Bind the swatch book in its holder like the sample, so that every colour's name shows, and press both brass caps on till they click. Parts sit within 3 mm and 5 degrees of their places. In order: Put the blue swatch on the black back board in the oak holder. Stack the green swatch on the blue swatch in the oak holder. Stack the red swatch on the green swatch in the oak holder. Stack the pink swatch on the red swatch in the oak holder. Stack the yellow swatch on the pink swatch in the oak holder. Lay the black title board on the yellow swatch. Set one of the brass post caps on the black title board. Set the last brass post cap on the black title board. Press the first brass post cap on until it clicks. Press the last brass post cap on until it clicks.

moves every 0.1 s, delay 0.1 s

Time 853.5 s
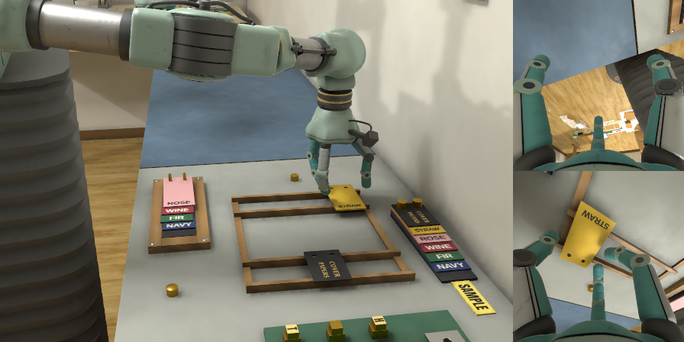C523 R534605482499600501401499487056t500430647i516510647m483509646e481532437 L444559561500600500532500405142t500582647i571459647m429459647e402501618

hold
hold
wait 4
R497505499500499500500t500499500
R497512498
R497515498
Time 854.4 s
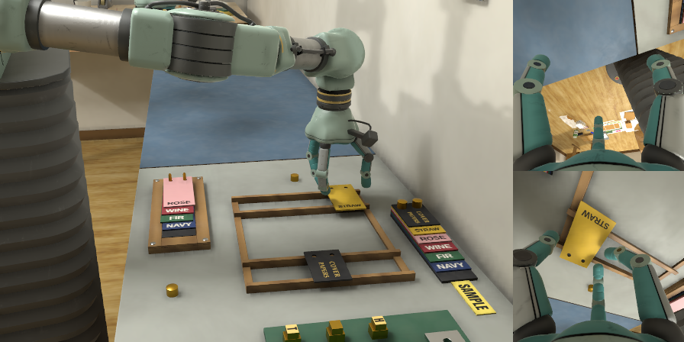C523 R534606482500600501401500487056t500430647i516510647m483509646e481533436 L444559561500600500532500405142t500582647i571459647m429459647e402501618

R498513499
R498508499
hold
Rm499501501
Rm498501501
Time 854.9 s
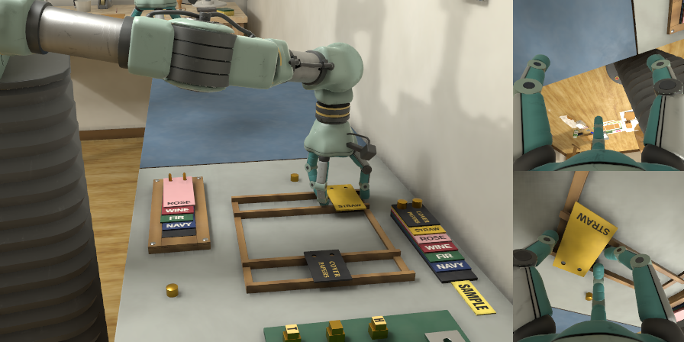C523 R533611482500600501401500487055t500429647i516510647m485509646e480536437 L444559561500600500532500405142t500582647i571459647m429459647e402501618

hold
Rt500508501i498498500m500500501
Rm502499500
R498499500499500499500t500507501i497498500
Rt500505500i497498499m501499500
Rt500504500i496498499
R499498499500500500500t500504499m500499500
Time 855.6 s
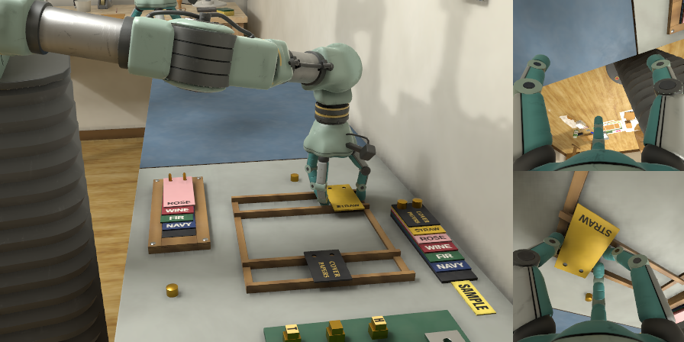C523 R533612482500600500401500486047t500437648i513508647m487508646e480536437 L444559561500600500532500405142t500582647i571459647m429459647e402501618

Rt500505499i496497498m501499500
Rt500506500i498497499
Rt500508500
Rt500509500i499497499
Rt500509500
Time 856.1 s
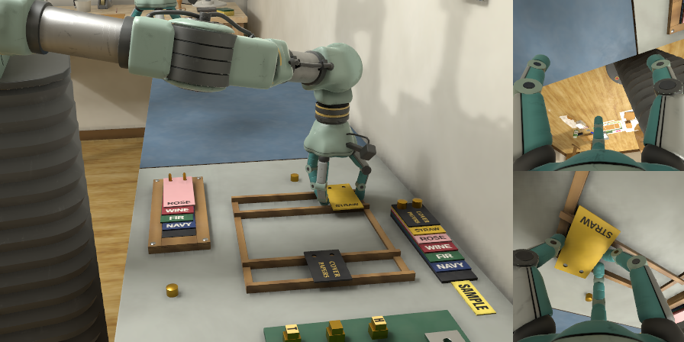C523 R534612482500600500401500486044t500440647i511509647m487509646e480536437 L444559561500600500532500405142t500582647i571459647m429459647e402501618

Rt500509500m501498500
hold
hold
R498487500
R496476500
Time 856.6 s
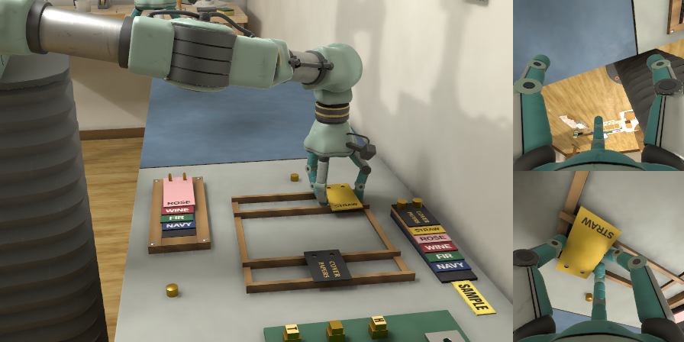C523 R534611482500600500401500486044t500442646i512510647m487510647e480536437 L444559561500600500532500405142t500582647i571459647m429459647e402501618

R485468500
R469471501
R455480501
R446491502
R442498502500499501500
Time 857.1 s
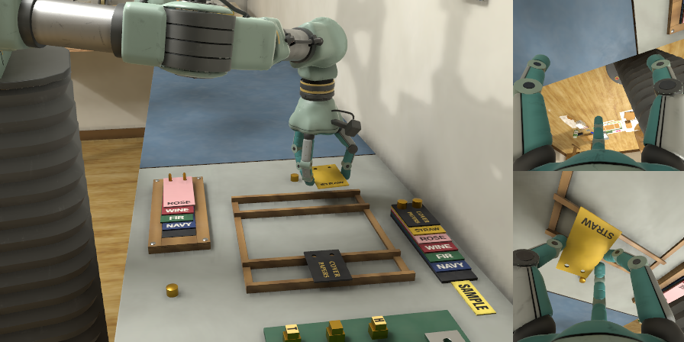C523 R522600482501600500401501487044t500442646i512510647m487510647e480529424 L444559561500600500532500405142t500582647i571459647m429459647e402501618

R440499503
R440499503
R440499503
R441499503
R441498503500499500500
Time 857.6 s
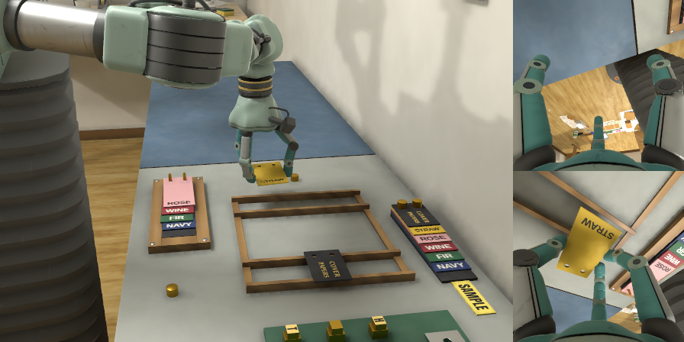C523 R495600483500600500401500486044t500442646i512510647m487510647e478530415 L444559561500600500532500405142t500582647i571459647m429459647e402501618

R441499503
R441499502
R442499503
R445499503500499501500
R454502502
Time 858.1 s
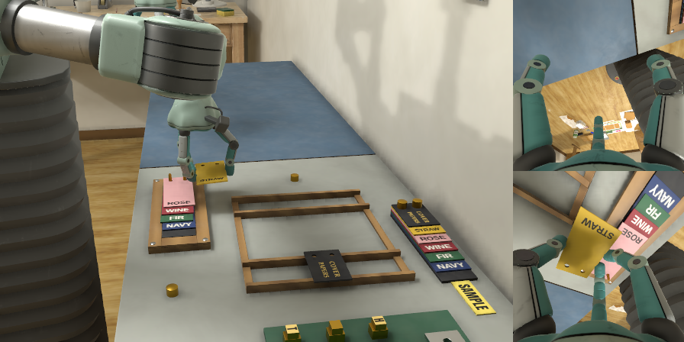C523 R467600484501600500401501485044t500442646i512510647m487510647e478533416 L444559561500600500532500405142t500582647i571459647m429459647e402501618

R465504501
R480503500
hold
R498499500
hold
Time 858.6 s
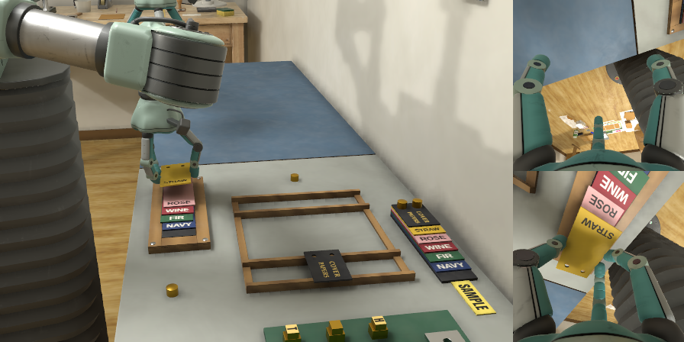C523 R456602485500600500401500484044t500442646i512510647m487510647e478536419 L444559561500600500532500405142t500582647i571459647m429459647e402501618

hold
hold
hold
R500499500
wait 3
R500502499502500503500
R501504498504500506500
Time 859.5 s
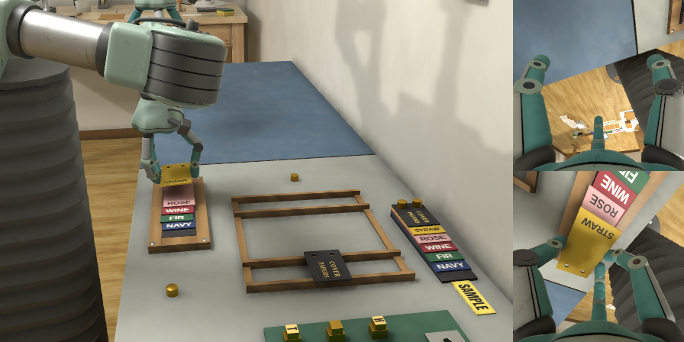C523 R456602485500600500401500484044t500442646i512510647m487510647e478536419 L444559561500600500532500405142t500582647i571459647m429459647e402501618

R501506497
R500506498
R499506499
R499506500
R499508501500502500500
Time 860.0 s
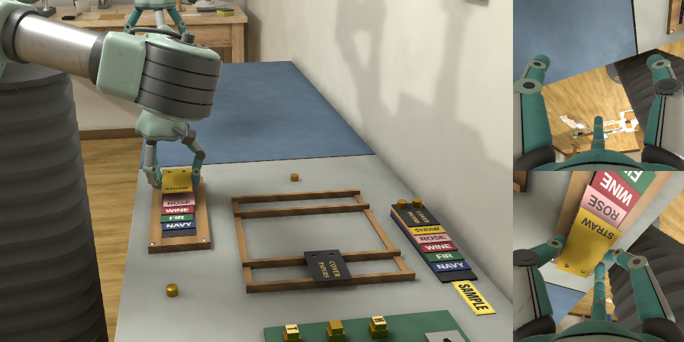C523 R456604484494600503401495484044t500442646i512510647m487510647e476539415 L444559561500600500532500405142t500582647i571459647m429459647e402501618

R498509501500503500500
R498507500500503500500
hold
hold
hold
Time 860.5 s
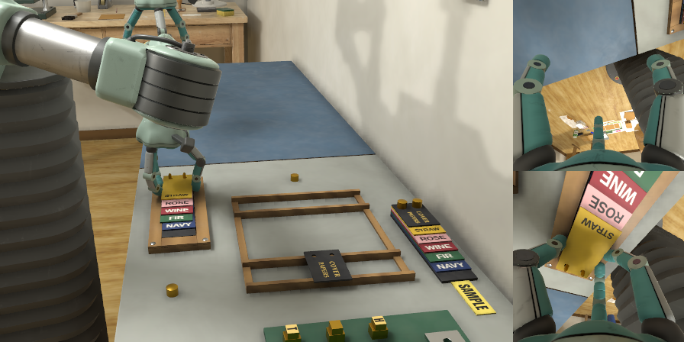C523 R456608485494600503401495487044t500442646i512510647m487510647e476542415 L444559561500600500532500405142t500582647i571459647m429459647e402501618

Rt500493499i502501500m498501500
hold
Rt500493499
Rt500495499i502501500m498501500
Rt500499501i503500500m498500500
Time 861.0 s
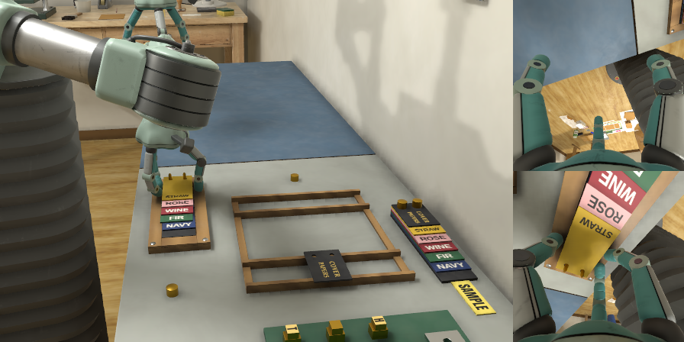C523 R456608485494600503401495487051t500435645i513511647m485511647e476542415 L444559561500600500532500405142t500582647i571459647m429459647e402501618

Rm499499500
Ri502499500
Rt500499501m499499500
hold
Rt500498500
Rt500497500
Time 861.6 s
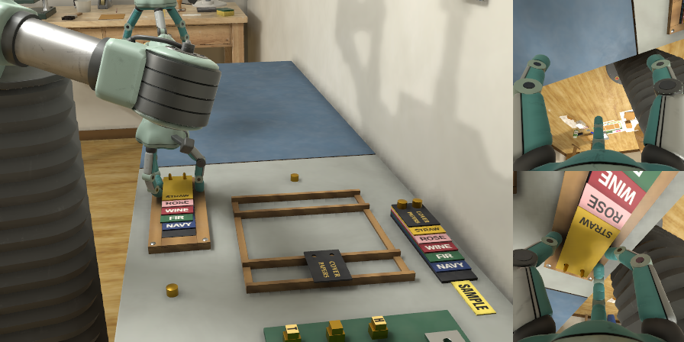C523 R456608485494600503401495487054t500433647i516510647m483510647e476542415 L444559561500600500532500405142t500582647i571459647m429459647e402501618

hold
hold
R502487497t500499500
R507477492
R519478480
R531487467
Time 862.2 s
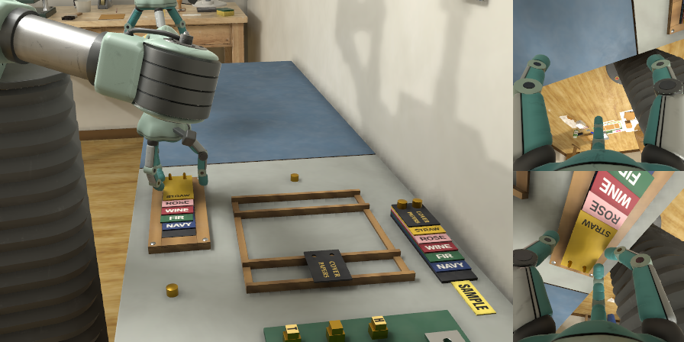C523 R459602482494600503401495487056t500430647i516510647m483510647e476537411 L444559561500600500532500405142t500582647i571459647m429459647e402501618

R540495458500500499500
R543497455
R544499455499500499500
R544499456499500499500
R543499457499500498500
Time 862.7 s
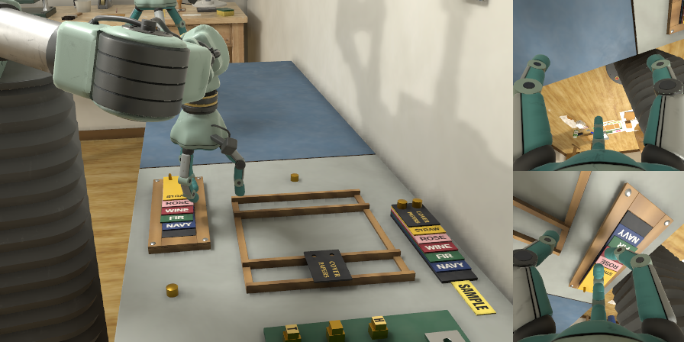C523 R477601464495600503401495487056t500430647i516510647m483510647e470532395 L444559561500600500532500405142t500582647i571459647m429459647e402501618

R543499457499500498500
R543499456499500498500
R543499456499500498500
R543499456
R543499457499500498500
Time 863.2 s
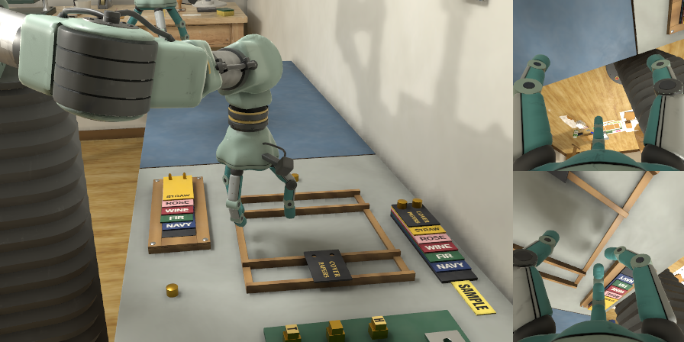C523 R499602444497600502401498487056t500430647i516510647m483510647e463529385 L444559561500600500532500405142t500582647i571459647m429459647e402501618

R542500458
R540502460499500498500
R532507467
R523510476
R512508487499500499500
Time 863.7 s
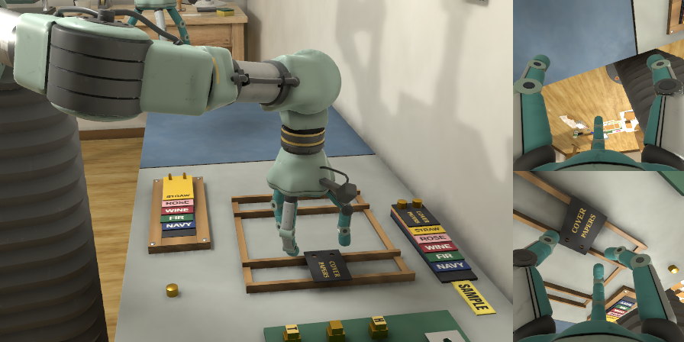C523 R517604426499600501401499487056t500430647i516510647m483510647e462528383 L444559561500600500532500405142t500582647i571459647m429459647e402501618

hold
R499499500499500499500
hold
hold
hold
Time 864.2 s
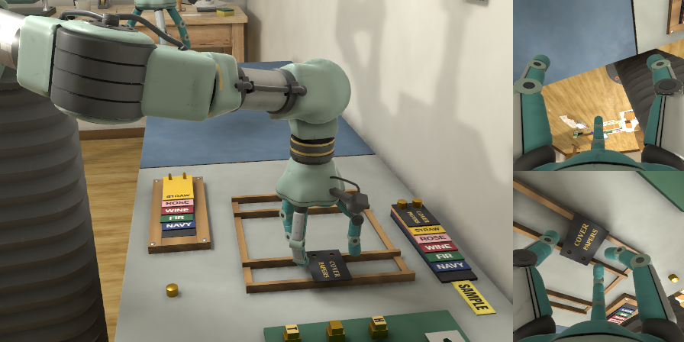C523 R520605424500600500401500487056t500430647i516510647m483510647e463529384 L444559561500600500532500405142t500582647i571459647m429459647e402501618

R499499500
R499502501t500499500
R499509503
R499514504
R499514503
R498510502
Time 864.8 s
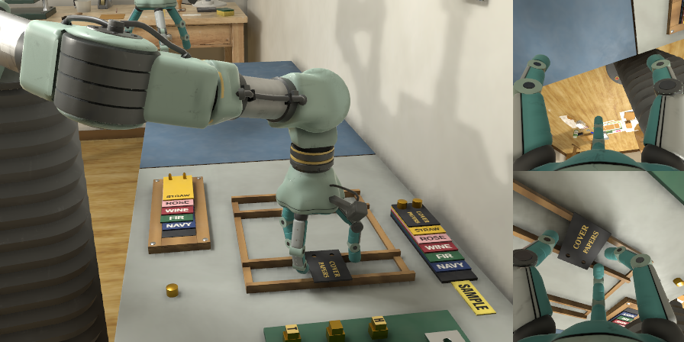C523 R520609424500600500401500487057t500429647i516510647m483510647e463531385 L444559561500600500532500405142t500582647i571459647m429459647e402501618

hold
Rm499500500
R499500500m497500500
Rm496500500
Rm495500501
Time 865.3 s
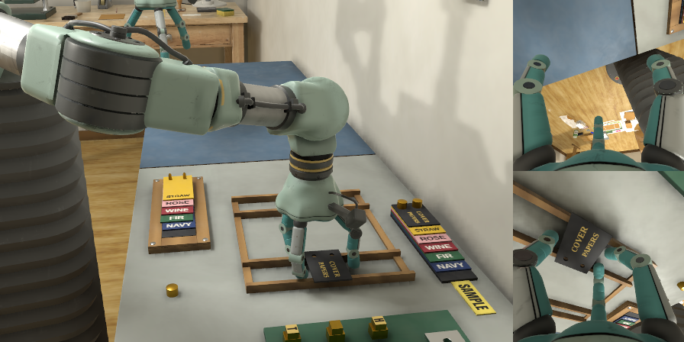C523 R520612424500600500401500487055t500429647i516510647m485509646e464532386 L444559561500600500532500405142t500582647i571459647m429459647e402501618

Rt500507501i498498500m501498500
hold
Rt500507501
Rt500505500i497498499
Rt500504500i497498499
Rt500504499i497498499m501499500
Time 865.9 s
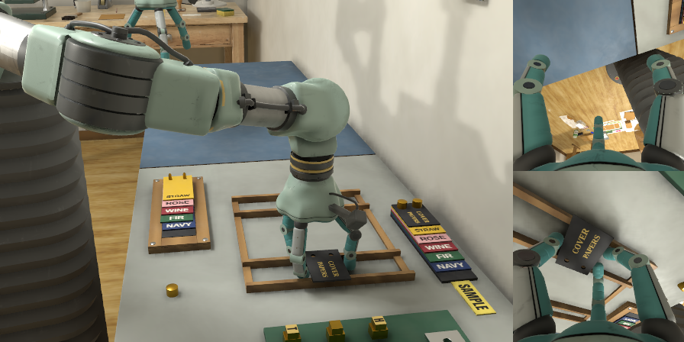C523 R520612424500600500401500487047t500437648i514508647m486508646e464532386 L444559561500600500532500405142t500582647i571459647m429459647e402501618

Rt500504499i497498499
Rt500505499
Rt500507500
Rt500509500
Rt500509500i499497500m501498500
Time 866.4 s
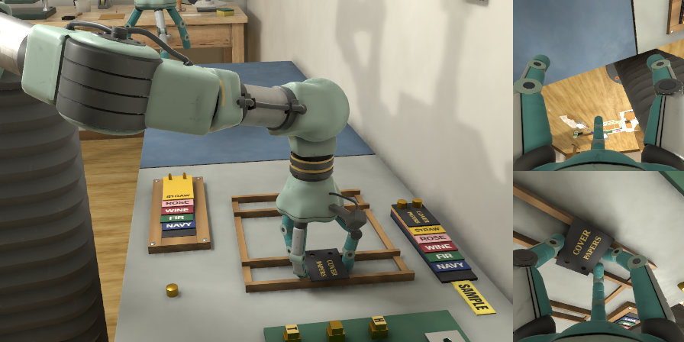C523 R520612424500600500401500487044t500440646i512508647m486508646e464532386 L444559561500600500532500405142t500582647i571459647m429459647e402501618

Rt500509500
hold
hold
R498487501
R497475502
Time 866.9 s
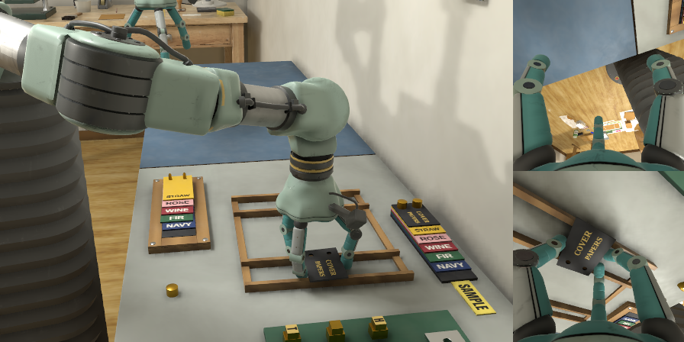C523 R520612424500600500401500487044t500442646i512510648m486509647e464532386 L444559561500600500532500405142t500582647i571459647m429459647e402501618

R489468511
R478471522500499500500
R467480533
R461490539e502495502
R458497542
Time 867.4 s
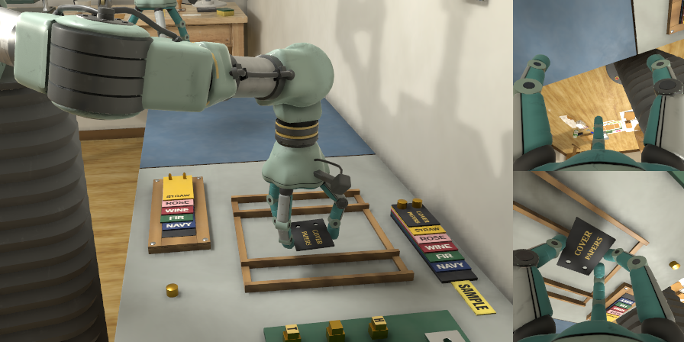C523 R511600433500600500401500487044t500442646i512510648m486509647e462527383 L444559561500600500532500405142t500582647i571459647m429459647e402501618

R457499543
R457499543
R457499542500499500500
R457499542
R458499542
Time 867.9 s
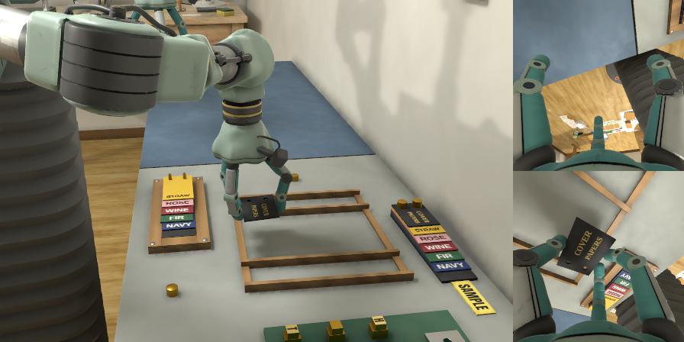C523 R494600450500600500401500486044t500442646i512510648m486509647e465528387 L444559561500600500532500405142t500582647i571459647m429459647e402501618

R458498542
R458498542
R457499542
R457499542500499501500
R458499542
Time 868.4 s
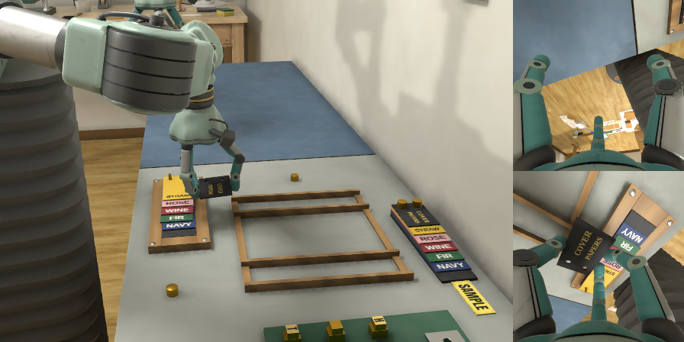C523 R472601472500600500401500486044t500442646i512510648m486509647e474533404 L444559561500600500532500405142t500582647i571459647m429459647e402501618

R461499539
R467501532
R474503524
R485503514
hold
